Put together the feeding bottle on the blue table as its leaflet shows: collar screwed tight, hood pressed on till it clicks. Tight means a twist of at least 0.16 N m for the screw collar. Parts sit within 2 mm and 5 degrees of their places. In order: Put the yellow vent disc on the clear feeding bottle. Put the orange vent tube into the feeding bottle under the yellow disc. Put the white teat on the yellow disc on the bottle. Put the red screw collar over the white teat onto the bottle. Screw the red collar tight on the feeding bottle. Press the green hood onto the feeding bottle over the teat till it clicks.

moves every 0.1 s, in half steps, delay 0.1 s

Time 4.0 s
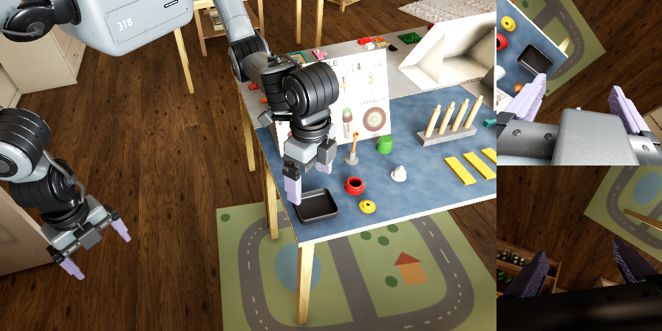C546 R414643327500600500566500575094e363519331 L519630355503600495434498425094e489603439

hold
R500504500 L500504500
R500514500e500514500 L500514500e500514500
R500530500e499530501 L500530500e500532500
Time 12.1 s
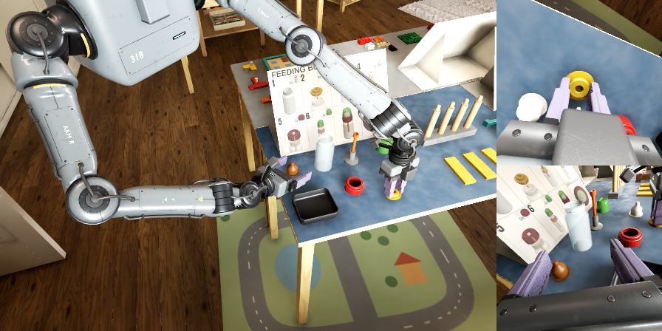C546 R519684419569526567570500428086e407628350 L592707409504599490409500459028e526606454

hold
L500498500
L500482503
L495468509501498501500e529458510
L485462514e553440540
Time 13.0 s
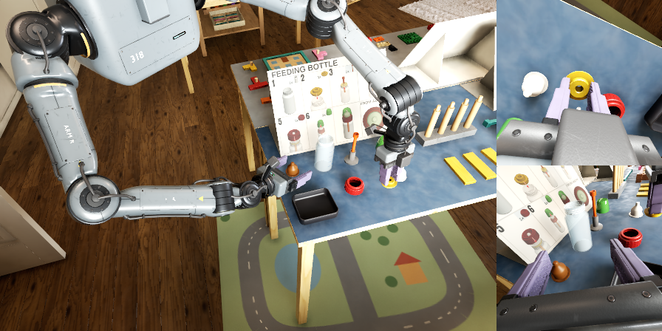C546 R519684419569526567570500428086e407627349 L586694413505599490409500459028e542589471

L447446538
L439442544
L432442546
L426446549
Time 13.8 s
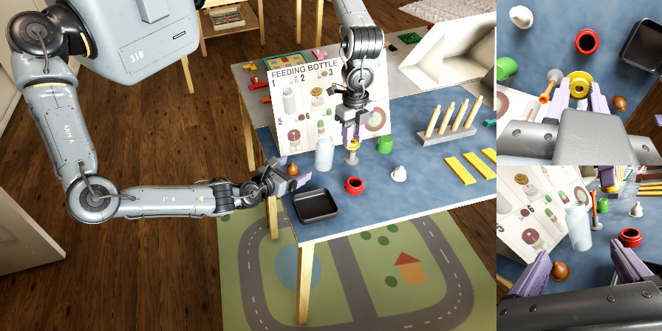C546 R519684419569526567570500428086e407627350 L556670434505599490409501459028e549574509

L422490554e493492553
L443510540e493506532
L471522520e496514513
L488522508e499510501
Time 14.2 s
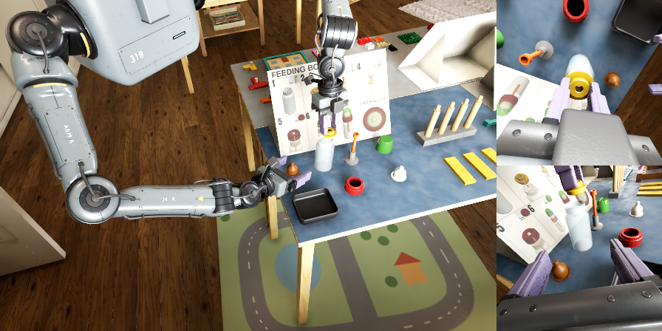C546 R519683419569526567570500428086e407627350 L544671443505599490409500459028e547575517

L494514503e500506500
Le500502500
hold
hold
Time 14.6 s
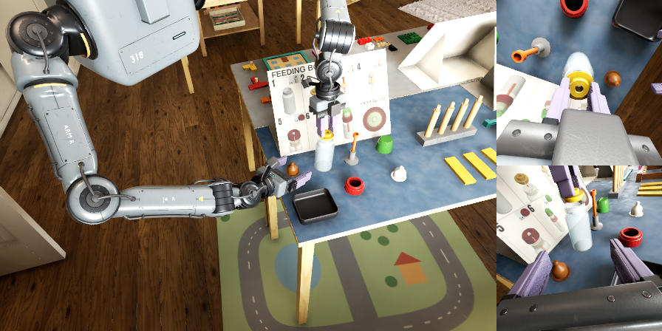C546 R519684419569526567570500428086e407627349 L543673443504599490409500459028e547575517

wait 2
L499502501
L500506503
L499508504
L500510503
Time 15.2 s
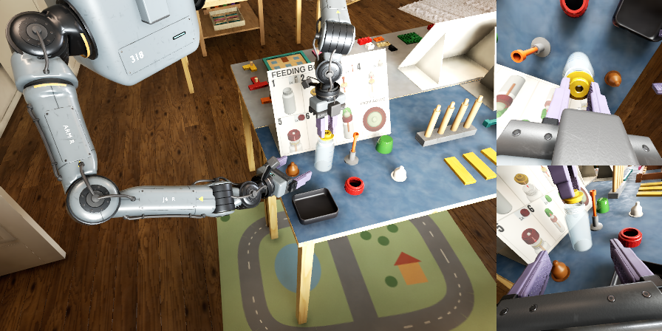C546 R519684419569526567570500428086e407627349 L543674444504599490409500459028e547576517

L500510500
L500510500
L500510500
L500510500
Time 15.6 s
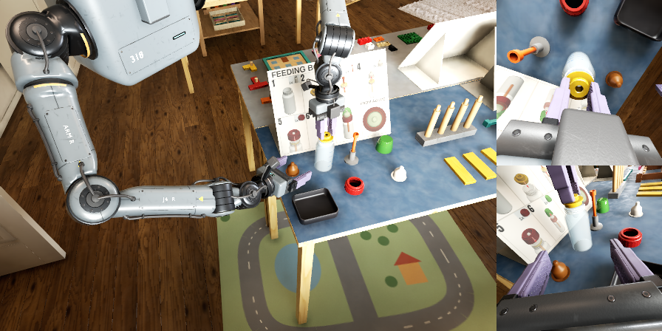C546 R519684419569526567570500428086e407627349 L543676444504599490409500459028e547577517

L500508500
L500504500
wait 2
L500500500500500500517
hold
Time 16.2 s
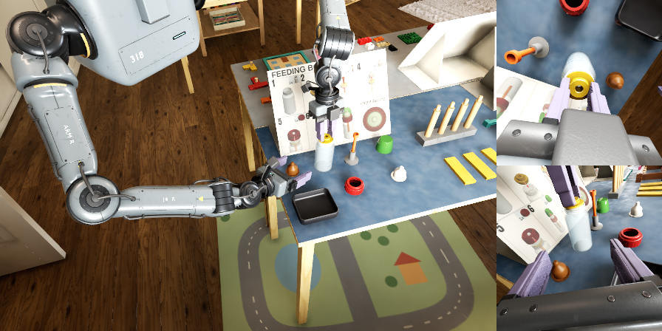C546 R519684419569526567570500428086e407627349 L543677444504599490409500459028e547578517

hold
hold
hold
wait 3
L506482500500500500492
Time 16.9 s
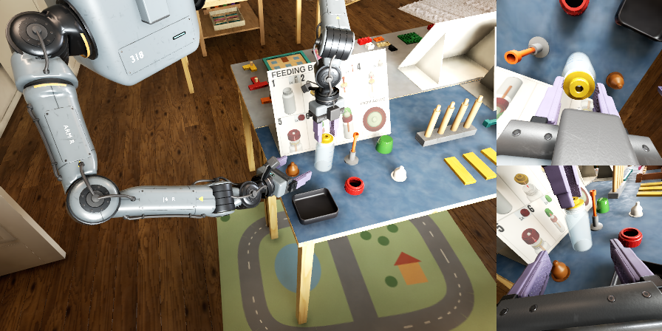C546 R519684419569526567570500428086e407627349 L543677444504599490409500459045e547578517

L517466502501500501500
L549470509506500503500
L577484516510500504500
L590500517510500504500e505490480
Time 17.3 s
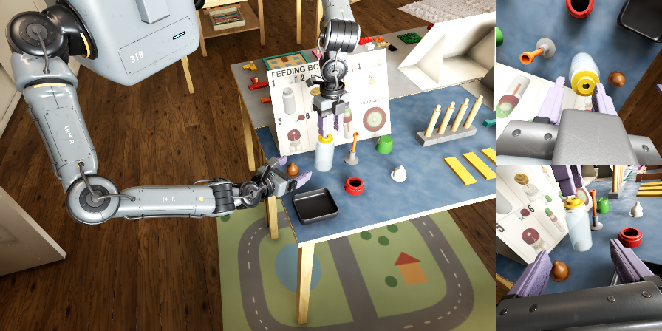C546 R519684419569526567570500428086e407627349 L551672445503600493409500459037e548575517

L587512514510500504500e506494470
L562520512507500504500e504504474
L533522508e502506486
L514516505503500500500
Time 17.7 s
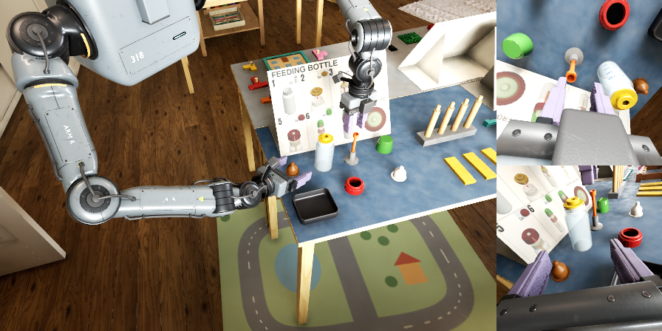C546 R519684419569526567570500428086e407628349 L567675448500600499409499459037e548575512

L507506501
hold
hold
hold
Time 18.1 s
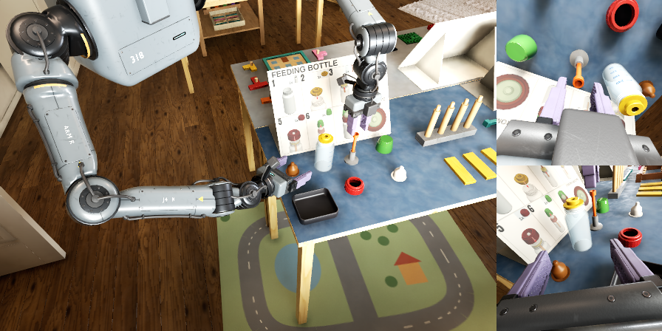C546 R519684419569526567570500428086e407628349 L568676448500600500409500459037e549575511

L500514500
L501526501
L500528503
L499522501500500500475
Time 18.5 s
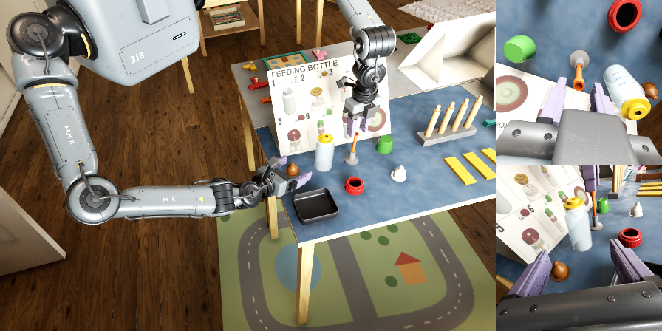C546 R519684419569526567570500428086e407628349 L568680449500600500409500459037e548577510

L500514500
hold
hold
L500500500
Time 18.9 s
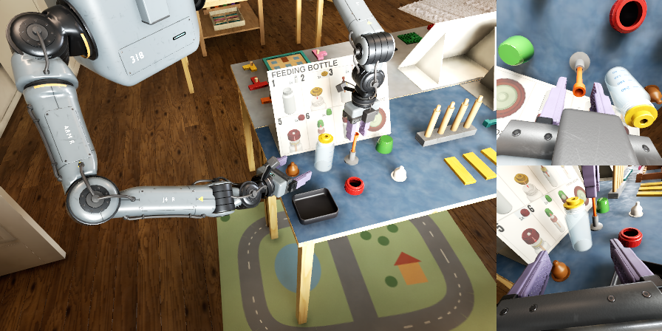C546 R519684419569526567570500428086e407628349 L568682449500600500409500459037e548578510

hold
hold
hold
hold
L500486500
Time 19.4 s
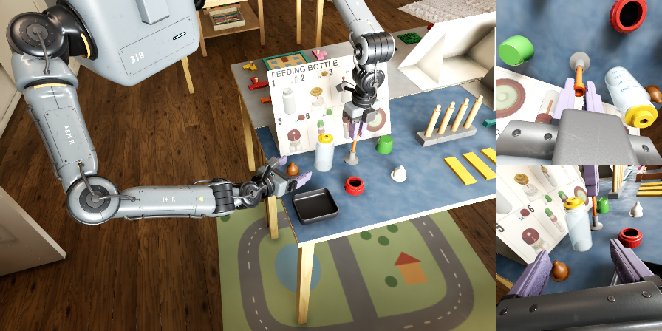C546 R519684419569526567570500428086e407628349 L568682449500600500409500459017e548578510

L500470500
L500456500
L500446500
L497434500
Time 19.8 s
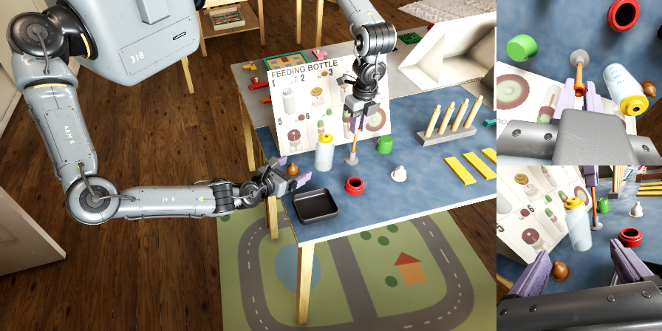C546 R519684419569526567570500428086e407628349 L568673449500600500409500459017e548574512

L493424499e499456513
L480418495e497436506
L463420491e496434504
L444432487e494442503
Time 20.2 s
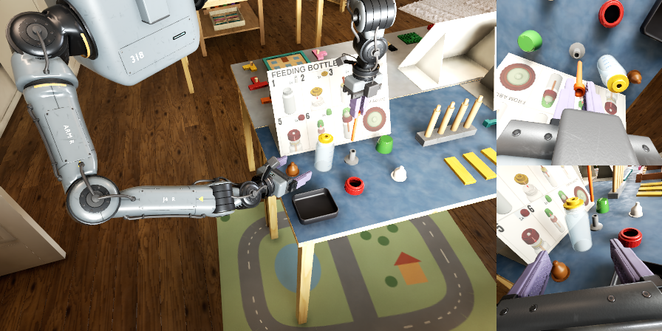C546 R519684419569526567570500428086e407627349 L564655448500600500409500459017e548562515

L431444487e494454500
L427460485e496464496
L430476485e497470489
L447494487e499484489
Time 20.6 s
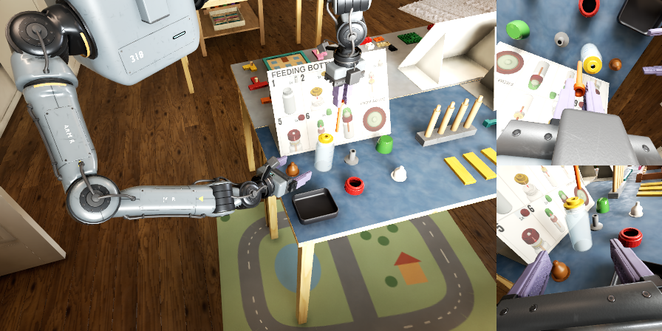C546 R519684419569526567570500428086e407627349 L548646445500600500409500459017e547553514

L468506493
L484508497
L494504497
hold
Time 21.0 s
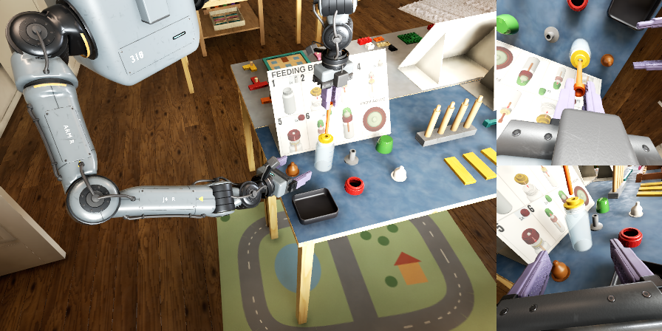C546 R519684419569526567570500428086e407627349 L543647444500600500409500459017e547553512

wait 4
L500502500
L500506500
L501508499
L501508499
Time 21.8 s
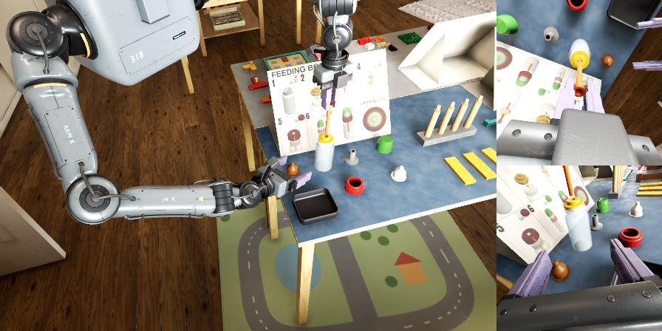C546 R519684419569526567570500428086e407627349 L543648444500600500409500459017e547554512

L500508500
L499510501
L499510501
L500508500
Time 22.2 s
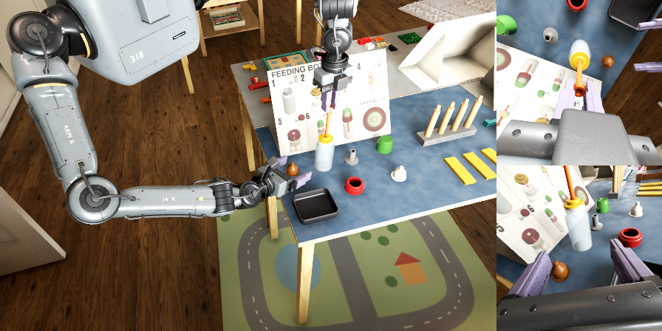C546 R519684419569526567570500428086e407627349 L543650444500600500409500459017e547555512

L500506500
hold
hold
hold
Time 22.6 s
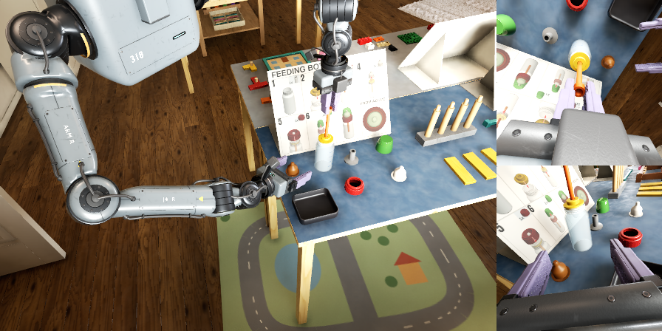C546 R519684419569526567570500428086e407627349 L543651444500600500409500459017e547555511

L500520500
L500542500
L499556499
L500564500
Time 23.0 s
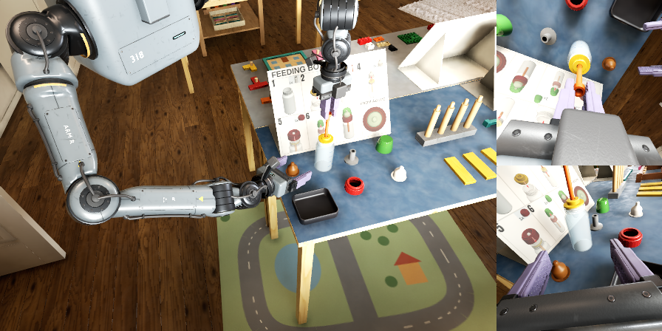C546 R519684419569526567570500428086e407627349 L543659443500600501409500459017e548559509

L500568500e505528483
L500566500e503528481
L500552500e502526486
L500536500e503514494
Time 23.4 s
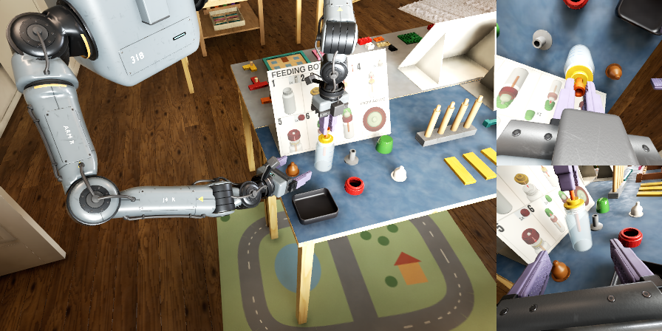C546 R519684419569526567570500428086e407628349 L543673444500600501409500459017e549565506

L500518500
L500506500
hold
hold
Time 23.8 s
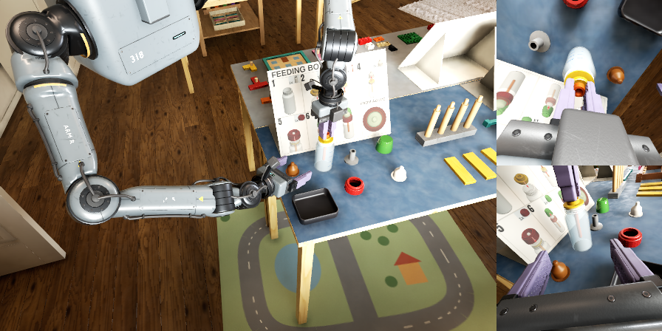C546 R519684419569526567570500428086e407627349 L543676444500600500409500459017e549566505

L500500500500500500521
hold
hold
hold
hold
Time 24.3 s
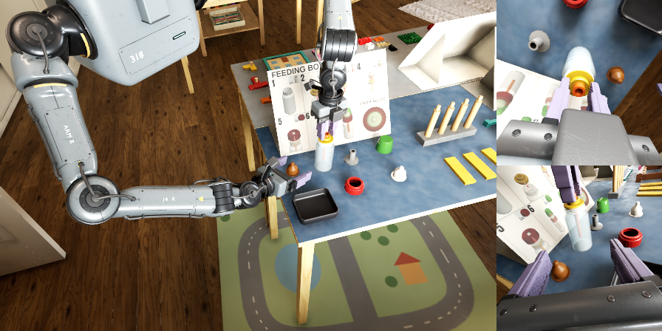C546 R519684419569526567570500428086e407627349 L543676444500600500409500459038e549566505

hold
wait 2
L501480499500500500518
L507462498499500499500
L535460491497498497500
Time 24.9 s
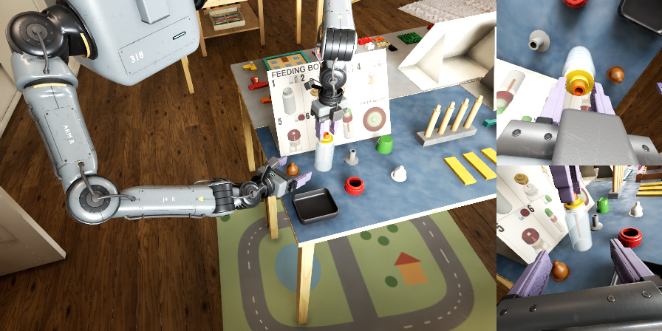C546 R519684419569526567570500428086e407627349 L544673443500600500409500459038e549564506

L564472483494494497500
L585494477493492496500
L592518475493492496500e502508480
L591534474491494495500e503516476
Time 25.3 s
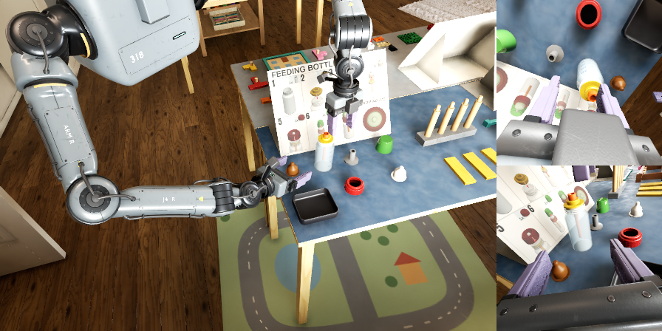C546 R519684419569526567570500428086e407628349 L559669439502600496411500455056e549564505

L589540476491494495500e503524470
L587546476491492495500
L585550477491492495500
L582552477491492495500
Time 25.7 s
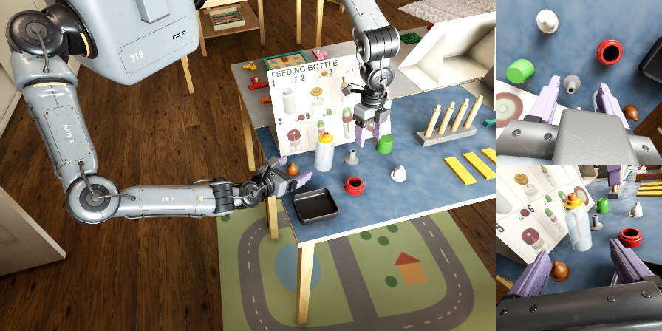C546 R519684419569526567570500428086e407627350 L578678434506599490414500450056e549571498

L582552477491492495500
L577556478493494493500
L568556481494494495500
L547544486496496496500
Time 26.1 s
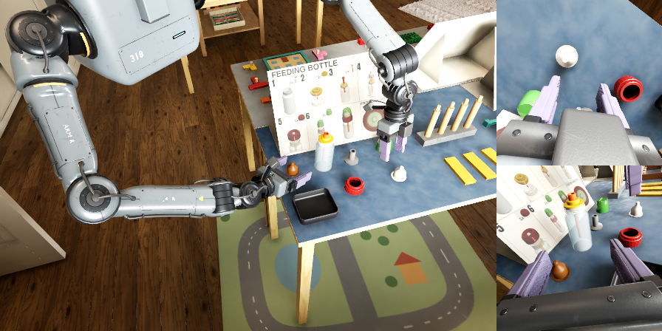C546 R519684419569526567570500428086e407627350 L596690429510598485416500445056e547583485

L529530491497498497500
L514518496
L506510497
L503504500
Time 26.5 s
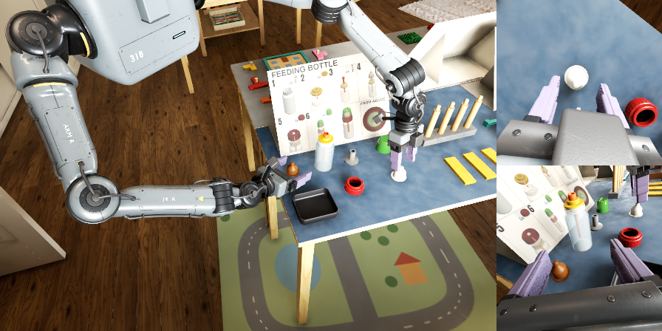C546 R519684419569526567570500428086e407627350 L602696427511598483417500444056e545588480

hold
hold
L500500500499500499500
hold
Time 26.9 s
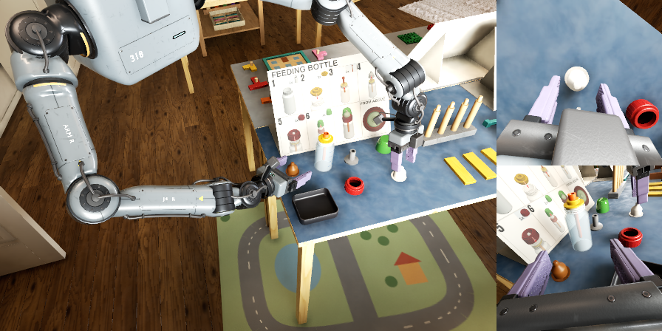C546 R519684419569526567570500428086e407627350 L602696427511598483417500444056e545588481

hold
L500514503
L500530506
L499540504
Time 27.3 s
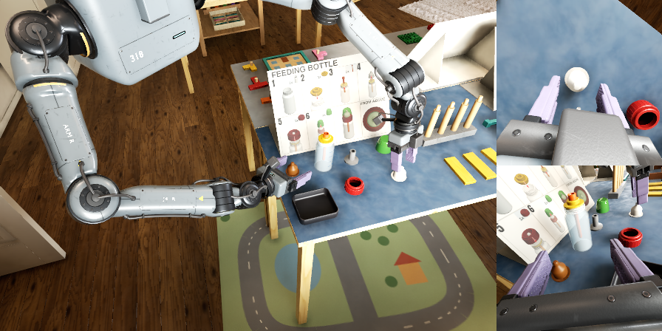C546 R519684419569526567570500428086e407627350 L602698427512598482417500444056e544590480

L499540501
L500536500e488524481
L501528499500500500476
L500516500
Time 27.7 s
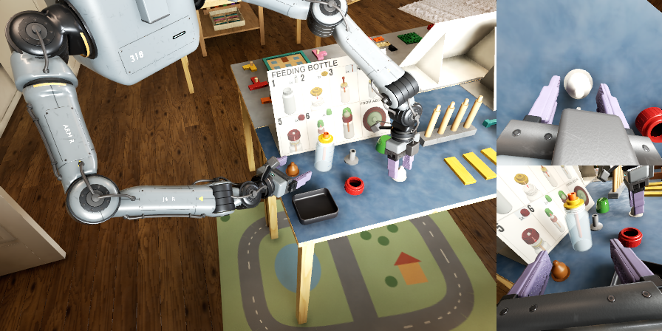C546 R519684419569526567570500428086e407627349 L602707428511598482417500444056e541597476

L500506500
hold
hold
hold
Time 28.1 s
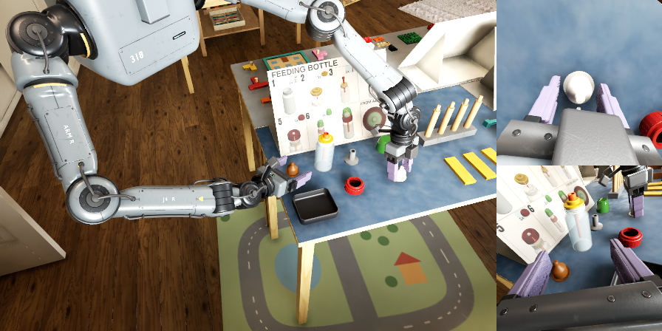C546 R519684419569526567570500428086e407627349 L602708428511598482417500444042e541597475

L500502500
hold
L500502500500500500496
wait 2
L493482502
L485462505
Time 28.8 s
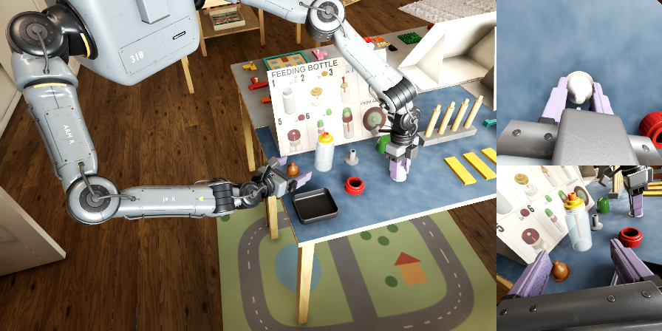C546 R519684419569526567570500428086e407627349 L602708428511598483417500444034e542595477

L465444512e531450576
L440434516
L427428518
L423430520
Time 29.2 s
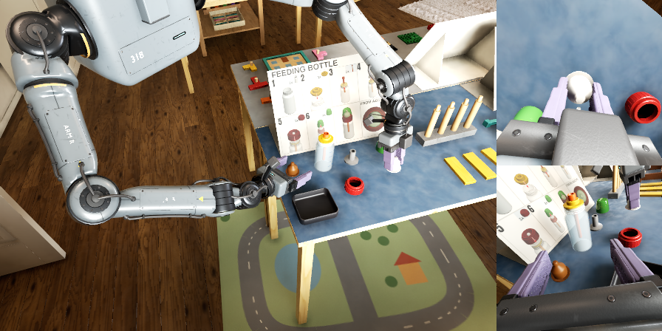C546 R519684419569526567570500428086e407627349 L592695431512598482417500444034e548583496

L420434520
L419438521
L416440521501498501500
L415442523e495466547
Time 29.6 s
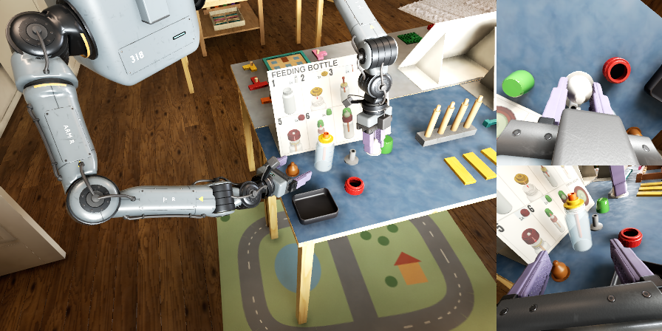C546 R519684419569526567570500428086e407627349 L574680435512598482417500444034e548575512

L412448523
L411452524
L408462525
L412478523
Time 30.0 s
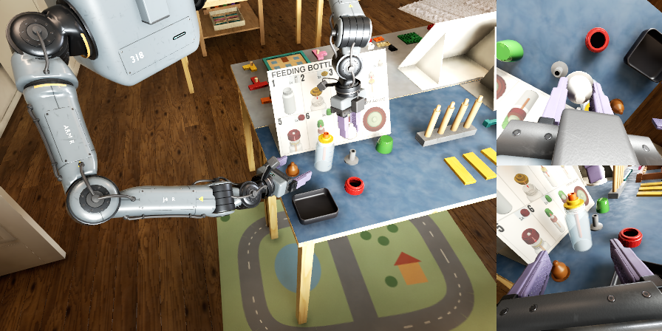C546 R519684419569526567570500428086e407628349 L555668440513598482418500443034e547570521

L438502514
L469518507
L487518502
L494510503
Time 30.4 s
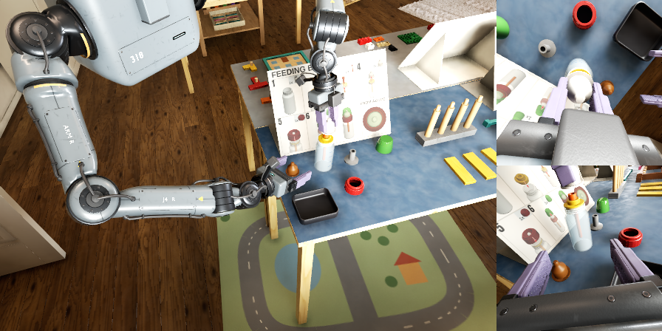C546 R519684419569526567570500428086e407628349 L544668443512598483418500443034e546572522

hold
hold
hold
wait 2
L501502499
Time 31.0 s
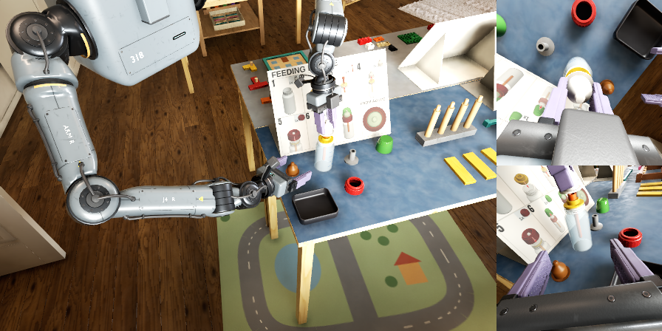C546 R519684419569526567570500428086e407628349 L543669444512598483418500443034e546572522

L500506497
L499510499
L500510500
L500510500
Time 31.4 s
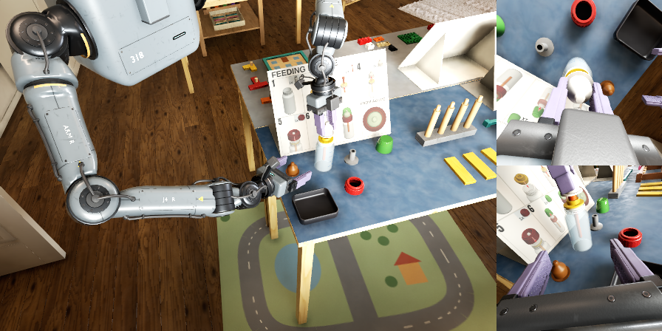C546 R519684419569526567570500428086e407628349 L543671443512598483418500443034e547573522

L500510500
L500510500e501500496
L501510501e501496496
L501510501
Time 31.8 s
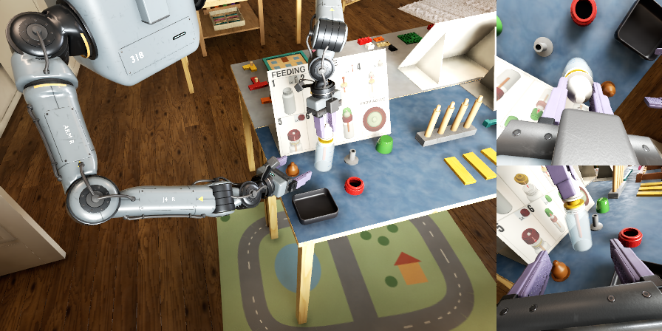C546 R519684419569526567570500428086e407627349 L543673443512598483418500443034e547573521

L500510500
L500510500
L500508500
L499506499
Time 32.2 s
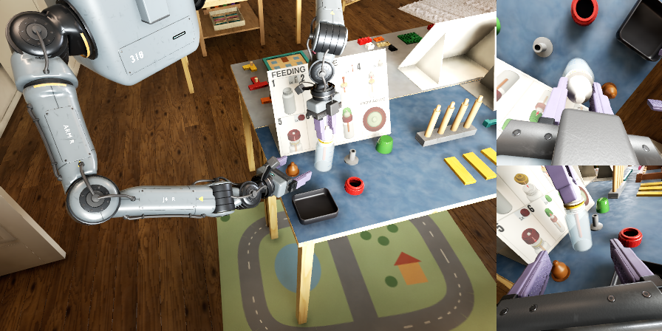C546 R519684419569526567570500428086e407627349 L544675443512598483418500443034e547574521

hold
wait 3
L500500500500500500521
hold
hold
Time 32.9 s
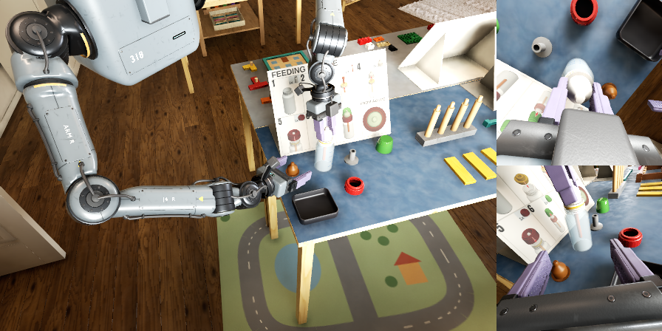C546 R519684419569526567570500428086e407627349 L543676443512598483418500443034e547574520

hold
hold
hold
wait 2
L500482500500500500520
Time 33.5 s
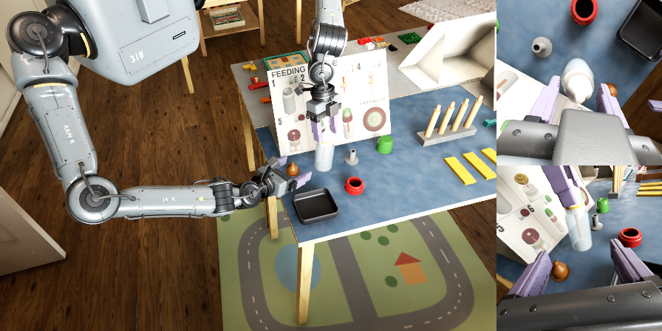C546 R519684419569526567570500428086e407627349 L543676443512598483418500443055e547574520

L501466499
L511462491501496501500
L519472479504492504500
L531508463507486504500
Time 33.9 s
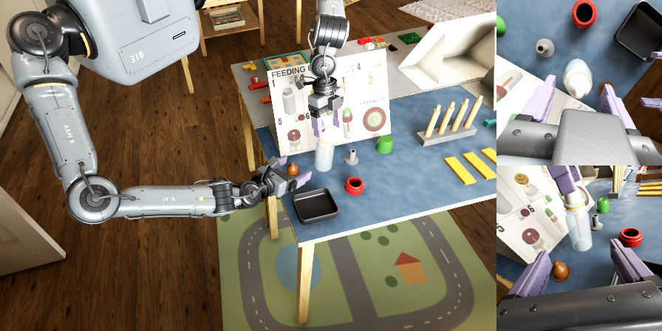C546 R519684420569526567570500428086e407627349 L545669441511598484419500441075e547571519

R503500500 L539548451510482507500
R510504509 L540564447509480508500
R522508523 L541566448509480508500e502530411
R539516540 L540568453509480508500e497532408
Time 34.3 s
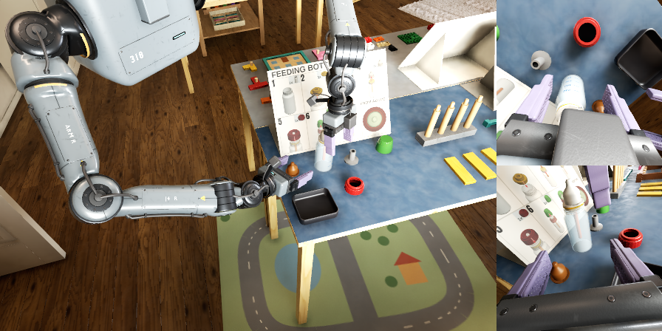C546 R521685422569526567570500428086e410628352 L554681430507600493429500430075e549577499

R552520553 L540568453507482507500e490540413
R557520557 L537568456505484507500e484544416
R552518553 L533564460505484507500
R537516539 L523550472504488504500
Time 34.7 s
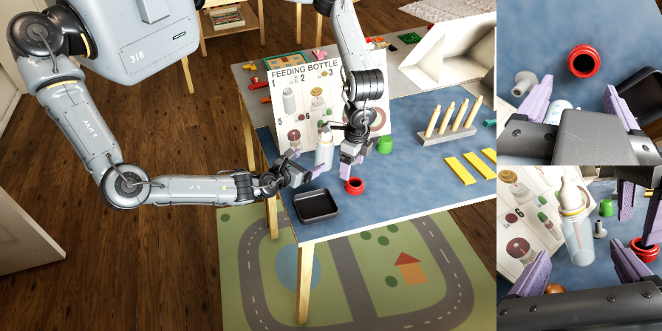C546 R533689434569526568570500429086e423632364 L562696420501600499439500421075e545586480

R523510526 L510532482501494501500
R512506514 L505518494
R506502505 L504508498
L503502500500500500500
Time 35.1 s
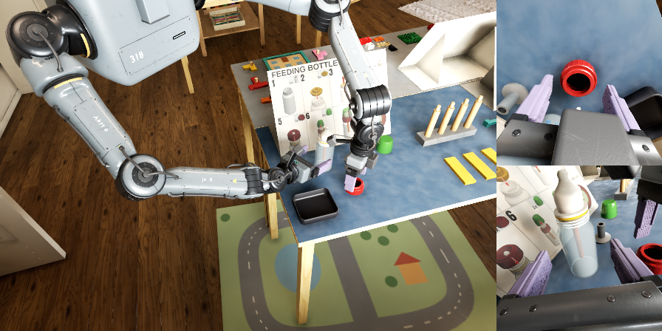C546 R537690437569526567570500428086e426632368 L564701417500600500441500419075e543590475

hold
R500500500
hold
L500500500
hold
R505502507 L500506500
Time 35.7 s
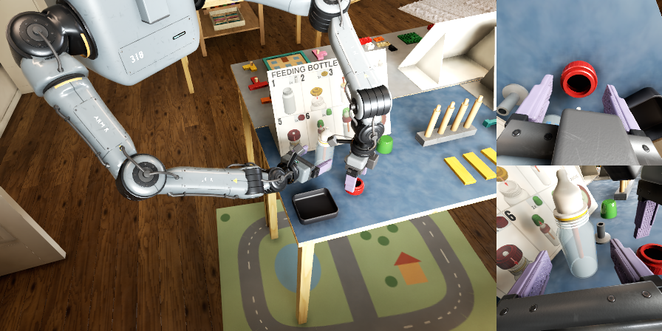C546 R537690437569526567570500428086e426632368 L564701417500600500441500419075e543590475

R514506518 L500516500
R524510530 L500522503
R533512535 L501524501
R533512532 L501524501
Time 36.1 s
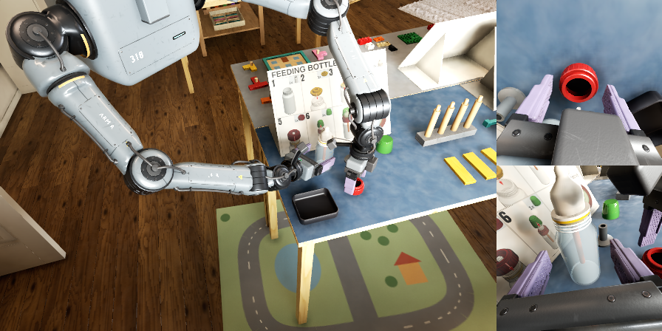C546 R542692443569526568570500428086e432633376 L564706418500600500441500419075e542593473

R525510526 L500520500
R516506518500500500466 L499514499500500500472
R509504508 L499508499
R504502501
